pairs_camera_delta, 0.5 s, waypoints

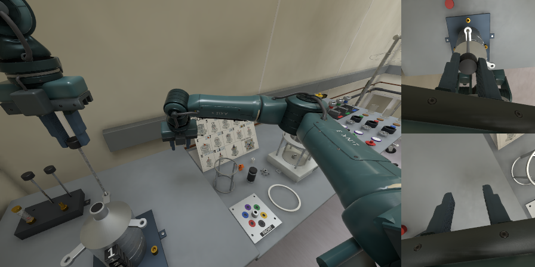R -74 46 554, -7 59 81, 98 -10 15, 42. L -263 13 311, 0 83 55, 98 -11 15, 24. Base. Camera 571, 0 -83 -56

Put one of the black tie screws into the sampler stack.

R: position x=+0 y=+0 z=+0 | L: position x=+1 y=+95 z=+62 grip=-10 | base forward=+0 left=+0 turn_left=+0.0
